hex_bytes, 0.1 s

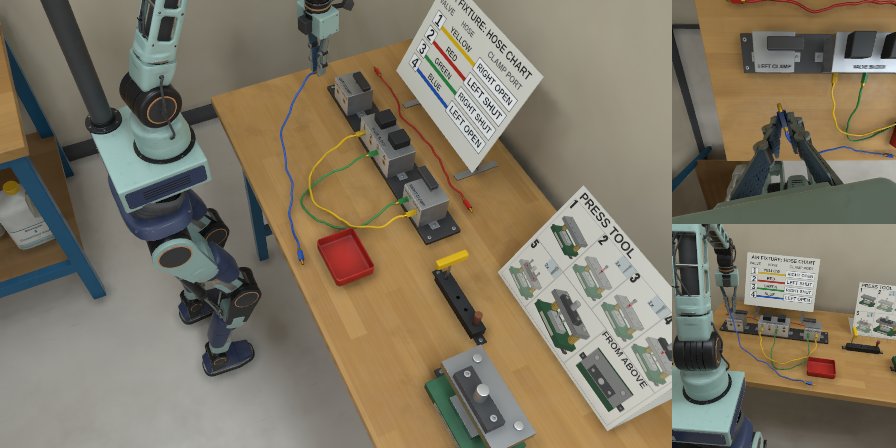R -37 1113 1303, 0 100 -1, 64 -1 -77, 13. Camera 1319, 1 81 58, 100 -1 0

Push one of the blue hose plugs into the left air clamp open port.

85780C91080A7FD8AFFFF
